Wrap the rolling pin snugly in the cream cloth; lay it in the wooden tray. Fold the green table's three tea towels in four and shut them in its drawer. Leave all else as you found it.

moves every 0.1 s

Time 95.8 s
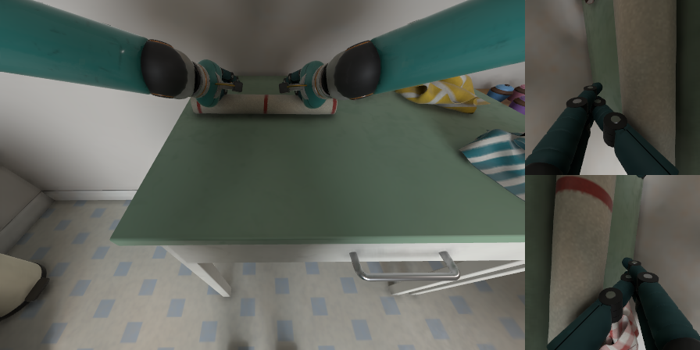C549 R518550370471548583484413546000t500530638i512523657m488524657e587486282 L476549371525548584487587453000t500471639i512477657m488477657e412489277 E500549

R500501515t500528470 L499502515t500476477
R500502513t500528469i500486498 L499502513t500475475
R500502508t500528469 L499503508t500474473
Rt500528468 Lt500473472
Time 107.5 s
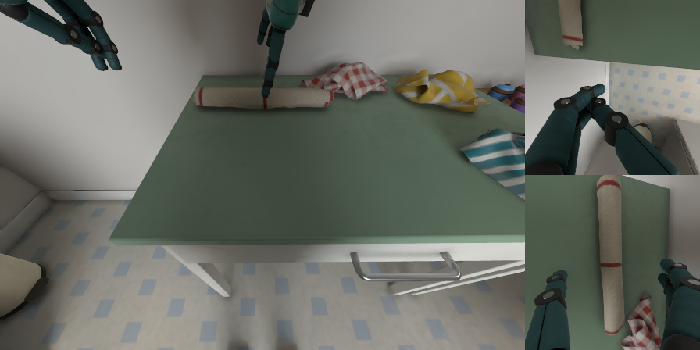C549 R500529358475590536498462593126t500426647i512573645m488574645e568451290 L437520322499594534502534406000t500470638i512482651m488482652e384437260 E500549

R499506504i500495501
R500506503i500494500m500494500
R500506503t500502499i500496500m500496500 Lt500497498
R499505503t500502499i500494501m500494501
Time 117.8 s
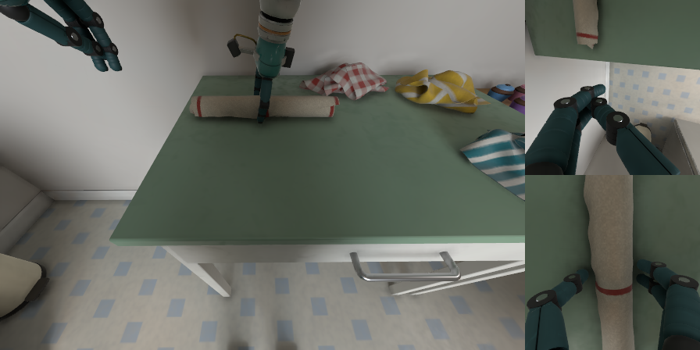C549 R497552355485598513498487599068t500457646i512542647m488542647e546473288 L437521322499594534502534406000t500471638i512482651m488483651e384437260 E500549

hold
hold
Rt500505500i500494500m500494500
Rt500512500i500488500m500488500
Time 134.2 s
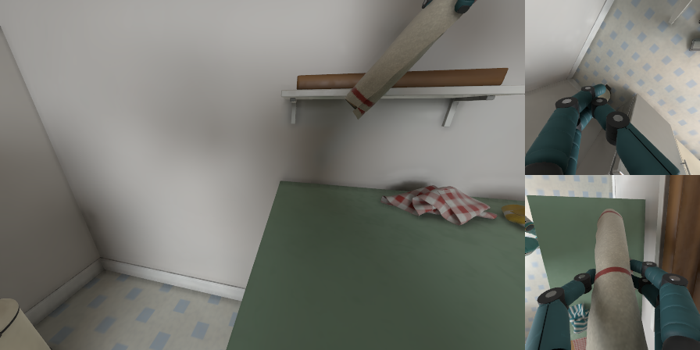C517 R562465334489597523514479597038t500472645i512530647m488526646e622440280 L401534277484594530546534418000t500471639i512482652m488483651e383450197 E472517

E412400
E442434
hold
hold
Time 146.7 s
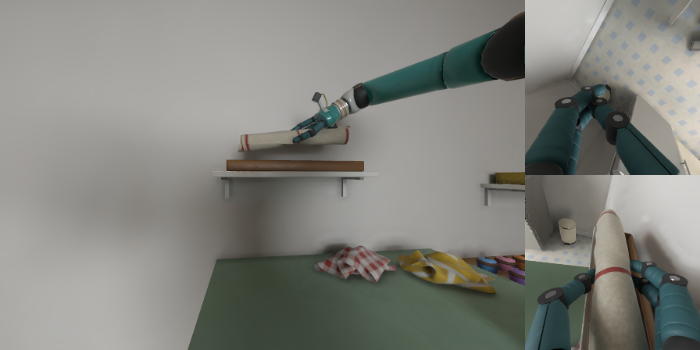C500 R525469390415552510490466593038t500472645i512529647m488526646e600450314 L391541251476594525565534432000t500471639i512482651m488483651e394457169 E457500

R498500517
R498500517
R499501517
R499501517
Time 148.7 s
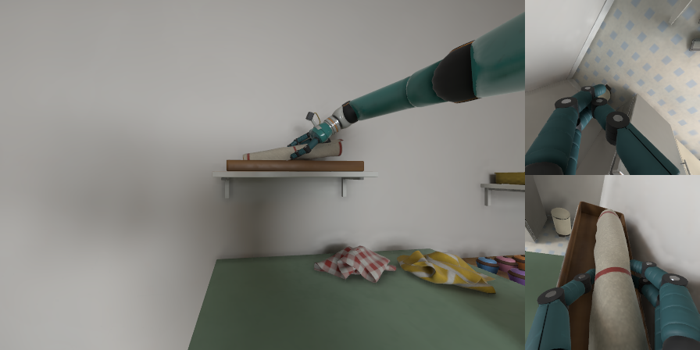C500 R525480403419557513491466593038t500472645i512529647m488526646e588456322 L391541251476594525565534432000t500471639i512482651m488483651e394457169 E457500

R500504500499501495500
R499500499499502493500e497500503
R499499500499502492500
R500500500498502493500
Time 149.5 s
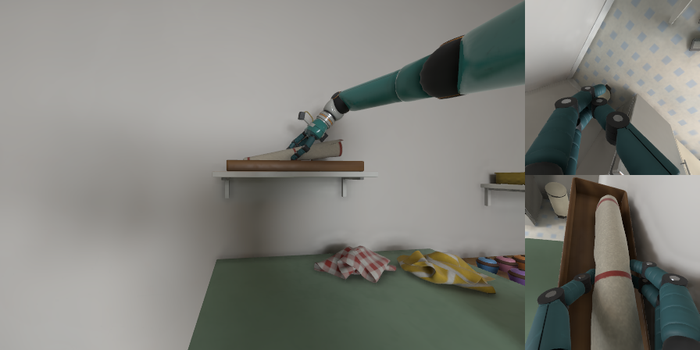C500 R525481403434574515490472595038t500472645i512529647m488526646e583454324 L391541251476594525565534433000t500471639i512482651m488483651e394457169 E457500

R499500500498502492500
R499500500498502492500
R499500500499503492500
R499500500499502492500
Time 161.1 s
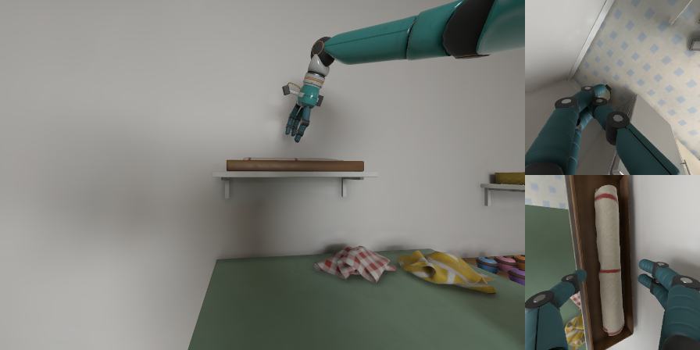C500 R525464392471587540491456589076t500453645i512546647m488546646e588440316 L391541251476594525565534433000t500471639i512482651m488483651e394457169 E457500

R500494494
hold
R499500500500500500500
hold
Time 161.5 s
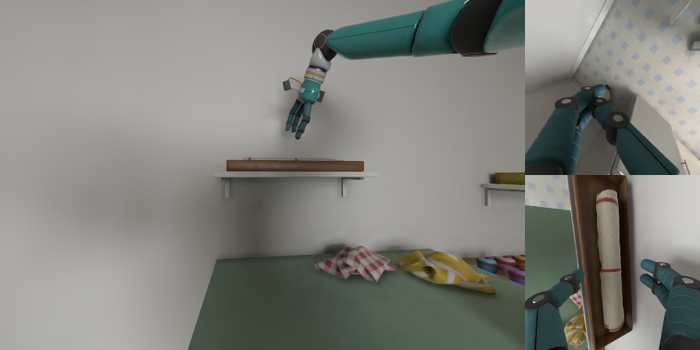C500 R525462391472586541491455589080t500451645i512547647m488548646e589440315 L391541251476594525565534433000t500471639i512482651m488483651e394457169 E457500

hold
Lt500499499i500501499m500500499
Lt500521511i500487501m500487501
Lt500551517i500465499m500465499
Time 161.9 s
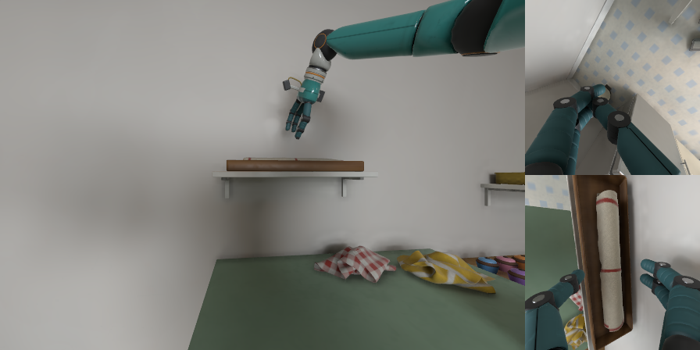C500 R525462391471586542491454589080t500451645i512547647m488548646e589440315 L391541251476594525565534433000t500472639i512481651m488482651e394457169 E457500

Lt500583515i500448495m500447495
Lt500600508i500446493m500452495
Lt500564493i500466492m500465491
Lm500483494
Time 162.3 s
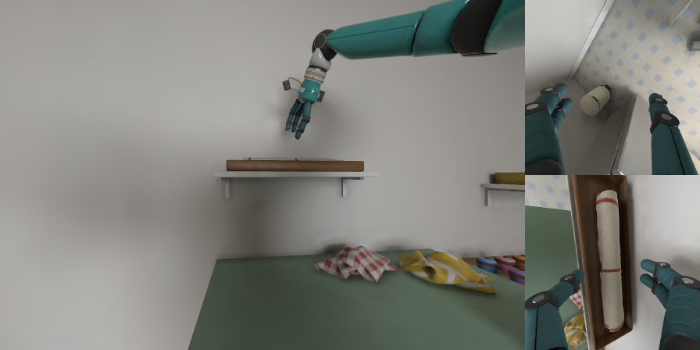C500 R525462391471586542491454589080t500451645i512547647m488548646e589440315 L391541251476594525565534433124t500568650i512426645m488429646e394457169 E457500

Lt500513495i500494499m500491498
Lt500507497i500499500
R499501495500498500500 L501497500499502500500t500499499i500507501m500505501
R496502481499494498500 L503490501497506500500t500496500i500507501m500506501
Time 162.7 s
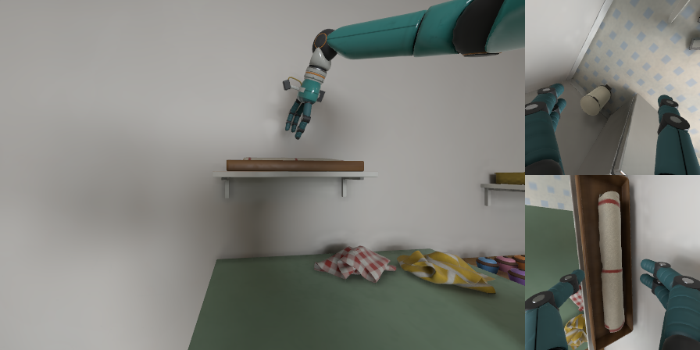C500 R525463389471587541489455588080t500451645i512547647m488548646e590440315 L392540251477594524564534430126t500574647i512427645m488427645e394457169 E457500

R493503470497490496500 L505486501496509500500t500490500i500508501m500508501
R492504466497489495500 L506487501495511499500
R491505465497489495500 L506489501494511499500t500498502i500507502m500507502
R491505466496490495500e505497495 L506488502494511499500t500504499i500503500m500504500
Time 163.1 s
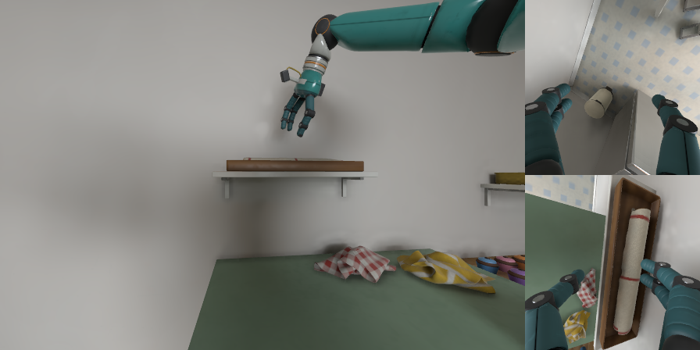C500 R521465373472590533471460587080t500451645i512548647m488548646e593441314 L394534251482596521551527419117t500568648i512434647m488434646e395454170 E457500

R492505466496490495500 L507488502494511499500t500494499i500511501m500511501
R492504465496489495500 L507489502494511500500t500493498i500512500m500512500
R491506469497488495500t500501500m500499500 L506490501495511500500t500491499i500511500m500506500
R488510477498486495500 L505490501496510499500t500492499i500504500m500505500
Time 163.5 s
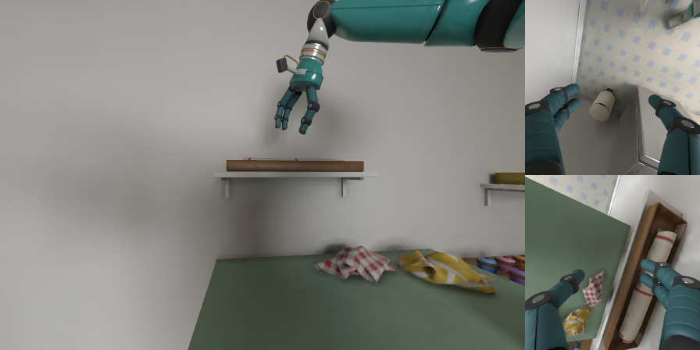C500 R518467359474593524454466582079t500452645i512548647m488548646e595440312 L397530252486598516537520409097t500560646i512447647m488445646e396452172 E457500

R485514482499485496500t500501500i500499500m500498500 L505490500497509499500t500492500i500504500m500505500
R484515484499484496500 L505490500497509499500t500493500
R485514485500484496500t500501500 L505490500498510499500t500498500i500507500m500506500
R485514485500484496500t500506500i500496500m500496500 L505491500498510499500t500502500i500501500m500502500
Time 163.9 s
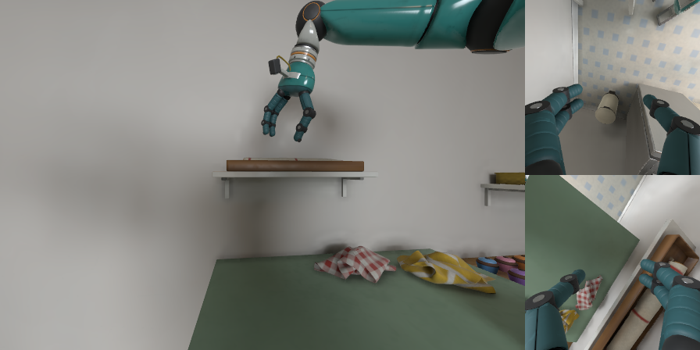C500 R512473353475595518436470570078t500452645i512547647m488546646e592440314 L399526252489598514525517405086t500553646i512450647m488450646e396451172 E457500

R486514485500484496500t500501500i500499500m500499500 L505491500497509500500t500498500i500502500m500502500
R485514484500484496500t500506500i500494500m500494500 L505491500497509500500t500496500
R485515484500484496500t500499500i500499500m500499500e488495501 L505491500498509499500t500495500i500502500m500502500
R485515484500484496500t500499500 L505491500498509499500t500498500
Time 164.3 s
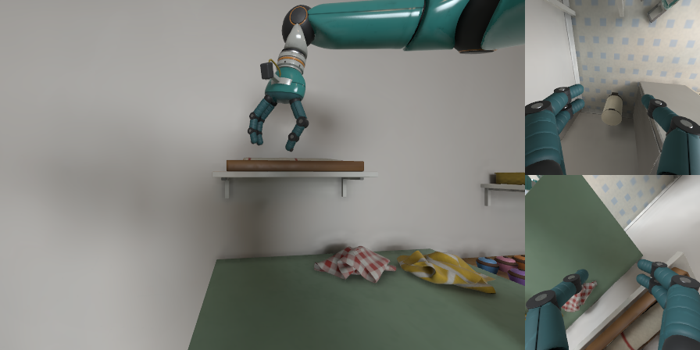C500 R505480345478597512417475550070t500456645i512543647m488543646e588439315 L402521252492599512509513401081t500550646i512452647m488452646e397450172 E457500

R485513484500485496500t500499500i500500501 L505490500498509499500t500493500i500506500m500507500
R485515485499485495500i500499500 L505491500497509499500t500496500i500502500m500502500
R485515485499484496500t500502500m500498500 L505491500497509499500t500495500i500505500m500505500
R485514485500484496500t500506500i500496499m500495500 L505491501498510499500t500502500i500501500m500501500
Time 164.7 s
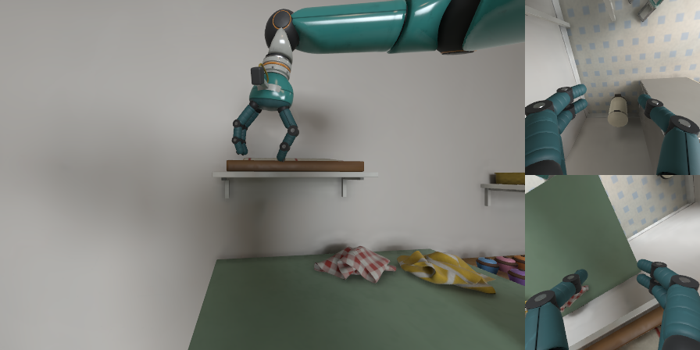C500 R498487338482598507406481529069t500456645i512542647m488542646e582438317 L404517252495599509495509401072t500545646i512456647m488456646e397448173 E457500

R485514484500484496500t500501500i500499500m500499500 L505490500498510500500t500498500i500501500e503493504
R485514484500484496500t500501500 L506490500497509500500t500496500i500504500m500505500
R485515484500484496500i500499500m500500501 L506491500497509499500t500500499i500502500m500502500
R485514484500485496500i500499500m500499500 L505491500498509499500t500497500i500503500m500503500
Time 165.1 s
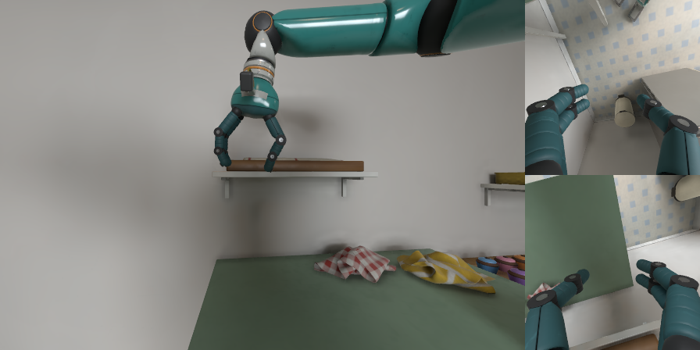C500 R492493331488599503401488505066t500458645i512541647m488541647e574438319 L407513252497600507481506402068t500544646i512459647m488459646e398446175 E457500

R485514484500485496500t500502500e480498503 L504491500498509499500t500492499i500507499m500507499
R485514484500484496500t500506500i500496500m500496500e479497502 L505490500497509499500t500499500i500501500m500501500
R485514484500484496500t500501500i500499500m500499500e478498502 L505490500497509499500t500494500i500505500m500504500
R485515485500484496500i500499500m500499500 L505491500498509499500t500501500i500498500m500498500
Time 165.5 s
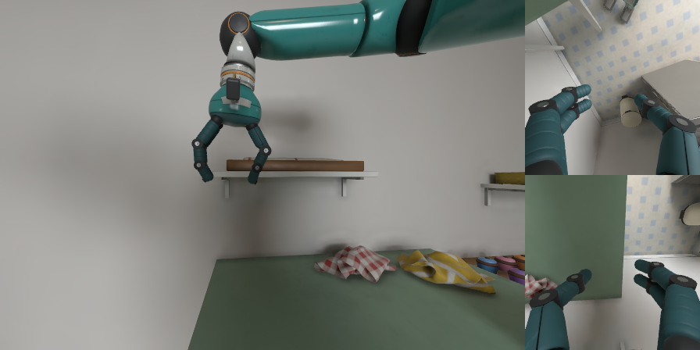C500 R485499323494600501402494481061t500461645i512539647m488539647e565437320 L409508252499600503467503405059t500539645i512463647m488463646e399445176 E457500

R485515484500484496500t500499500i500499500m500499500 L505491500498510500500t500499500i500499500m500500501
R485515484500485496500 L506491500497510500500i500499500m500499500
R487512487500487497500 L505492500498508499500
R493506493500493498500
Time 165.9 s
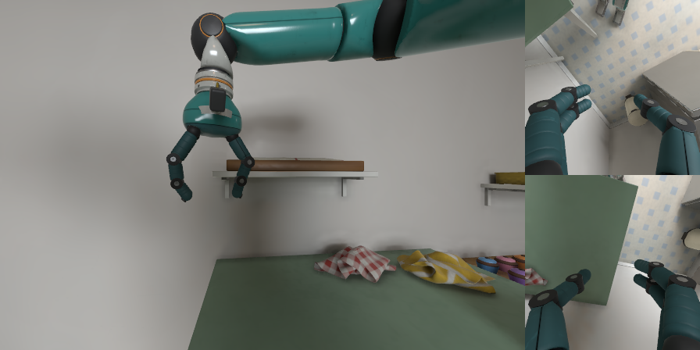C500 R480505317499600500408500460061t500460645i512538647m488538647e555438321 L411505251500600501455501411060t500539645i512462646m488462646e400444178 E457500

hold
L500500500
hold
hold
hold
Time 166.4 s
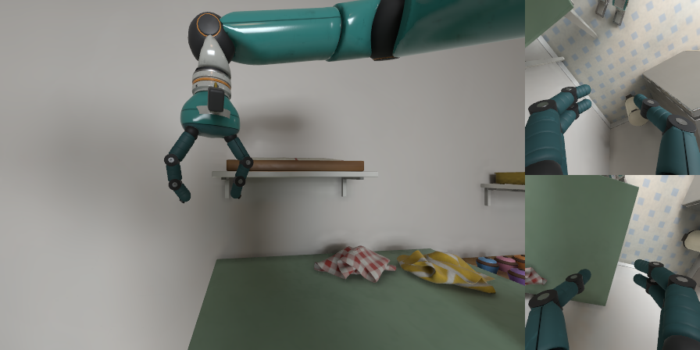C500 R480505317500600501408500460061t500460645i512538647m488538647e554438321 L411505251500600501455501411060t500539645i512462646m488462646e399444178 E457500

L500501500
L500501501
L500501501
hold
hold
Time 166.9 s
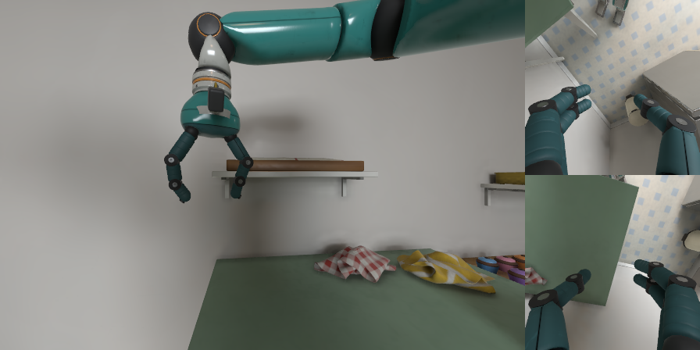C500 R480505317500600501408500460061t500460645i512538647m488538647e554438321 L411505252500600501455501410060t500539645i512462646m488462646e399444178 E457500

hold
B499499499
B499497497
B498494495
B496491493
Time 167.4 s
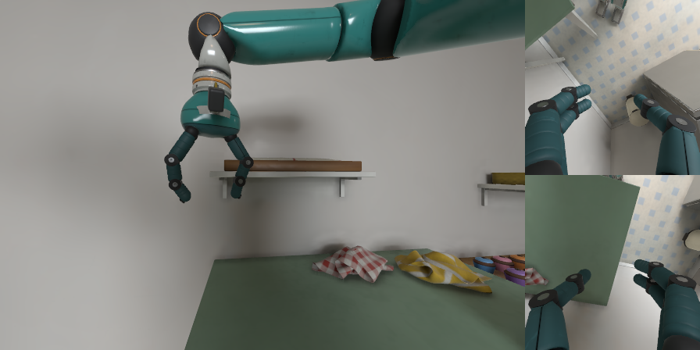C500 R480505317500600501408500460061t500460645i512538647m488538647e555438321 L411505252500600501455501410060t500539645i512462646m488462646e400444178 E457500

B494488491
B493485489
B493483487
B492480485
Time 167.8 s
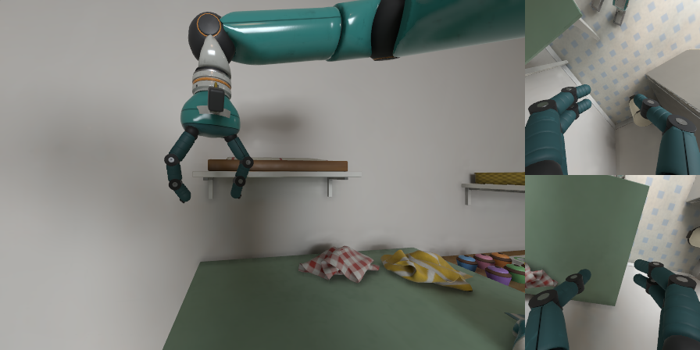C500 R480505317500600501408500460061t500460645i512538647m488538647e554438321 L411505252500600501455501410060t500539645i512462646m488462646e399444178 E457500

B490478483
B489476481
B488474479
B487472477
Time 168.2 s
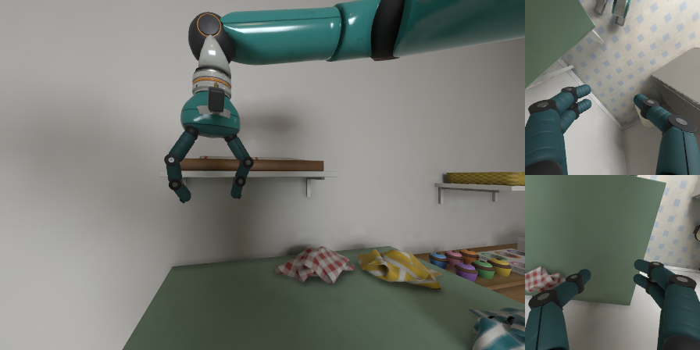C500 R480505317500600501408500460061t500460645i512538647m488538647e554438321 L411505252500600501455501410060t500539645i512462646m488462646e399444178 E457500

B487470476
B486468475
B485467474
B484466473
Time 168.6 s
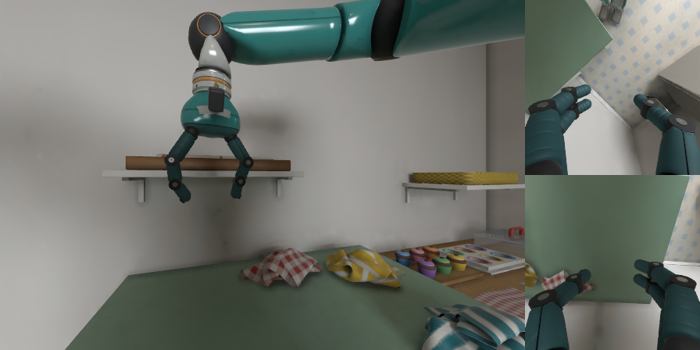C500 R480505317500600500408500460061t500460645i512538647m488538647e555438321 L411505252500600501455501410060t500539645i512462646m488462646e400444178 E457500

B484464472
L500500499 B483463471
B483463470
B483462470
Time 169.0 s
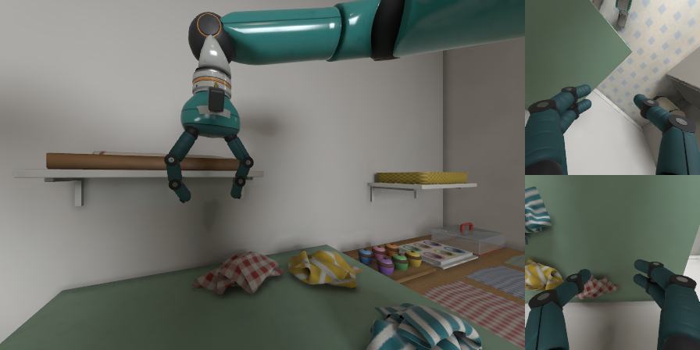C500 R480505317500600500408500460061t500460645i512538647m488538647e554438321 L411505252500600501455501410060t500539645i512462646m488462646e399444178 E457500

B482461470
B482461469
B482461469
B482462469
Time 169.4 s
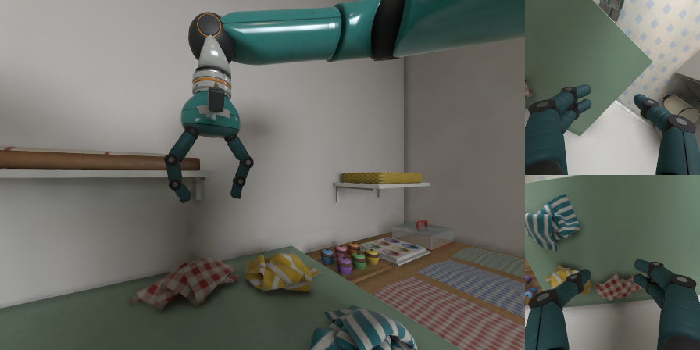C500 R480505317499600501408500460061t500460645i512538647m488538647e554438321 L411505252500600501455501410060t500539645i512462646m488462646e399444178 E457500

B483462470
B483463471
B483463471
B484464471
